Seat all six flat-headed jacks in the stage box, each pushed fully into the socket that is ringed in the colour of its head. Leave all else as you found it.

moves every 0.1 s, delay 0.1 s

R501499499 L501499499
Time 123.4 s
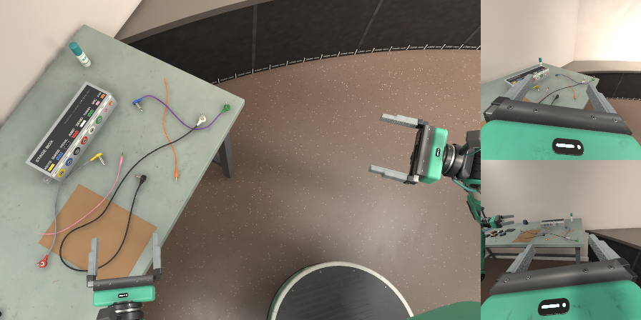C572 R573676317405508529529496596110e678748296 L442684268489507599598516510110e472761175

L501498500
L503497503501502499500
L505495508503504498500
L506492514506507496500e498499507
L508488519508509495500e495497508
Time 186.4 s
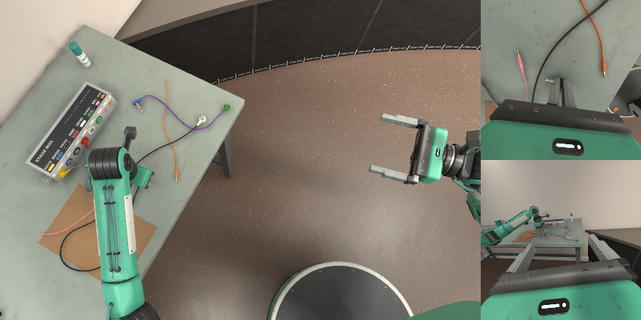C572 R573676317405508529529496596110e678748296 L433734312504599511593501464006e442710219

L501495499
L501489500501500500500
L499476500503501499500
L496464501505501498500
L489457503508501497500
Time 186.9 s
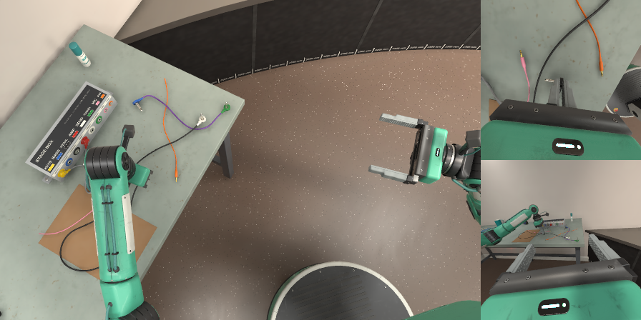C572 R573676317405508529529496596110e678748296 L432729312504599513593501463006e441708219

L482456506510502496500e497482504
L473462509512502496500
L465472511513502496500
L460487514513502496500
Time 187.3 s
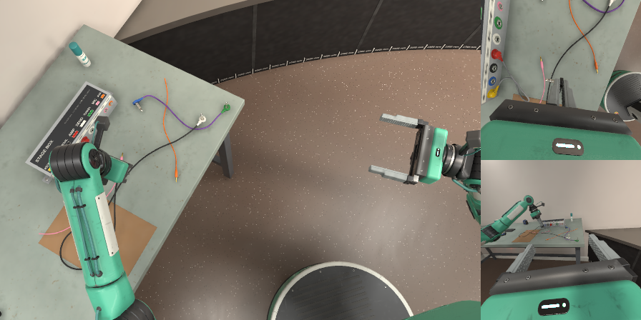C572 R573676317405508529529496596110e678748296 L424712315510596526592501461006e440702220

L458501515513502496500
L461516514513502497500
L466527513512502497500
L473535510511501498500
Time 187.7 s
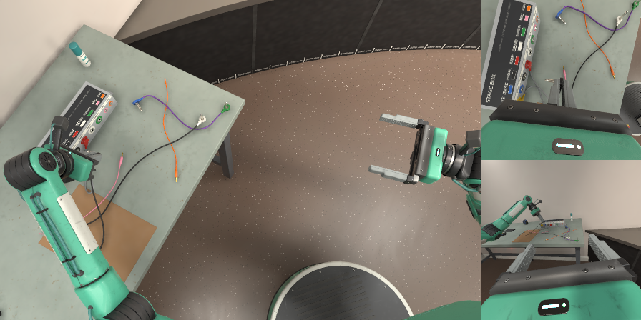C572 R573676317405508529529496596110e678748296 L407712321517589543591502458006e441700223

L479537508509501498500
L487530505507501499500
L494520503504500499500
L498509500
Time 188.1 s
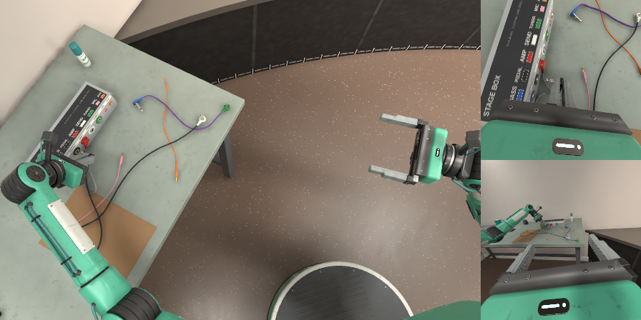C572 R573676317405508529529496596110e678748296 L397726325522581554590505457006e443704225

hold
hold
L501498499500500501508
L500498500
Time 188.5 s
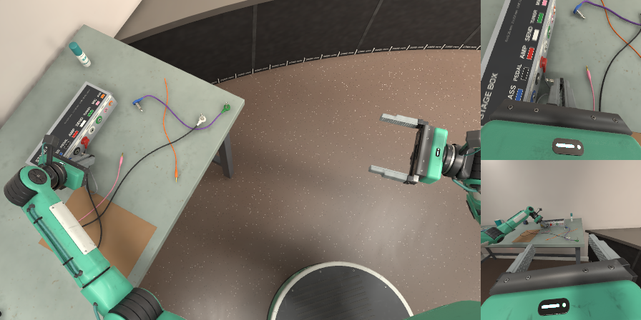C572 R573676317405508529529496596110e678748296 L396729325522581555590505457006e443706225

L499498500
L498498500501500500500
L497498500
L497498501
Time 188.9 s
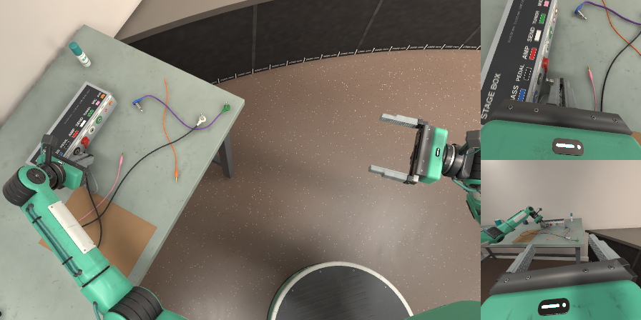C572 R573676317405508529529496596110e678748296 L395729325521580555590506457006e443705226

L497498502
L498499502500500501500
L498498501
hold
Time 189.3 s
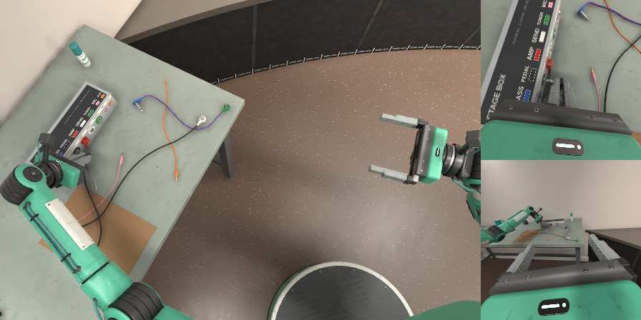C572 R573676317405508529529496596110e678748296 L393729326521581555590506457006e444703228

L499497499
L498497500
L498498501
L497498502
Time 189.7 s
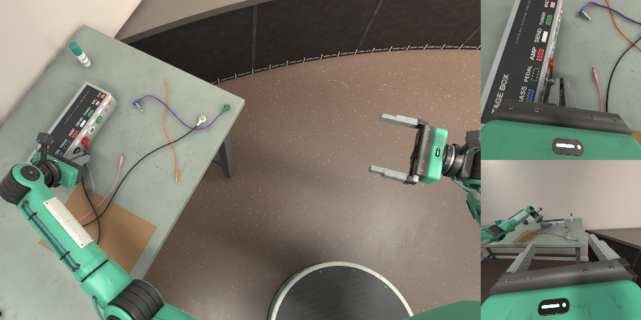C572 R573676317405508529529496596110e678748296 L392728326521581555590506457006e444702230

L497498502
L497498502
L497498502
L498498501
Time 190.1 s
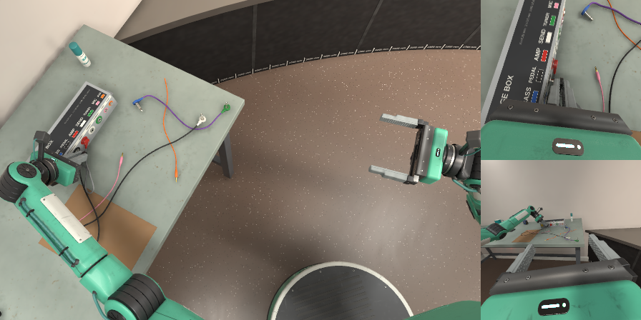C572 R573676317405508529529496596110e678748296 L391728327521581555590506457006e445699233

L499498500501500501510
L501498499501500501506
L502498499
L503499499500500500500
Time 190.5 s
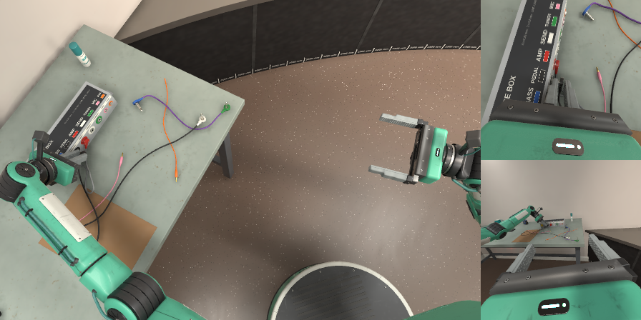C572 R573676317405508529529496596110e678748296 L390728328521581555590506457012e445698233

hold
hold
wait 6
L502499498
hold
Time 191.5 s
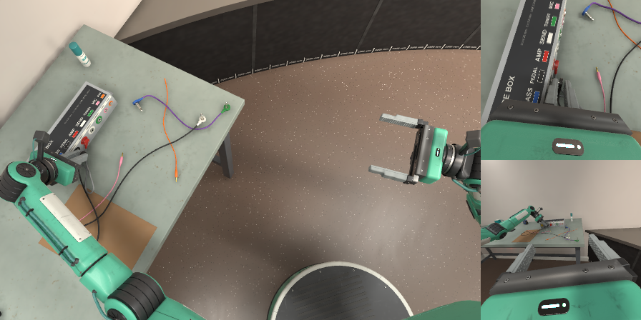C572 R573676317405508529529496596110e678748296 L390728328521581555590506457012e445699233

hold
hold
L501496498
L501494496
L501492494501498502500
